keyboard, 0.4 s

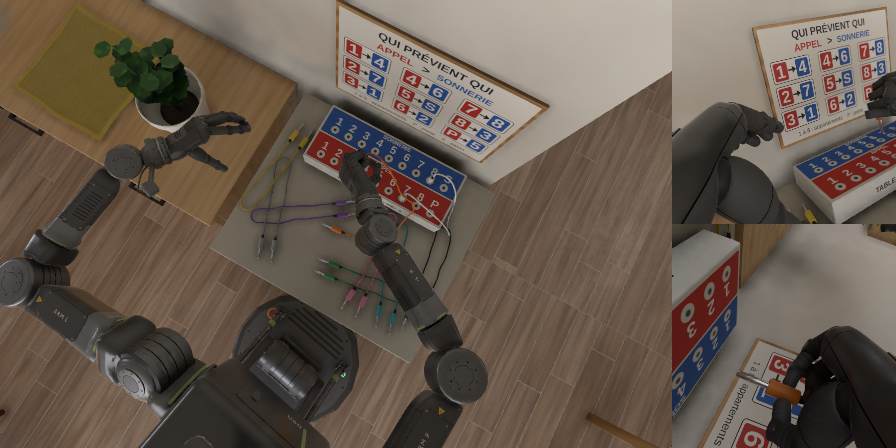R 80 867 300, 45 39 80, -87 -1 49, 2, tips 18 35 106, 18 59 106, 6 45 63, -10 43 56, -22 42 50. L -231 823 303, 71 71 1, -54 55 -63, 96, tips 15 12 123, 21 -106 124, 4 -106 125, -13 -107 122, -28 -104 102. Base. Camera 1050, 0 99 15, 100 0 0

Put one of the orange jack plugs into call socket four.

R> f43 w1 j1 x2 thumb 1 1 -1 index 0 1 1
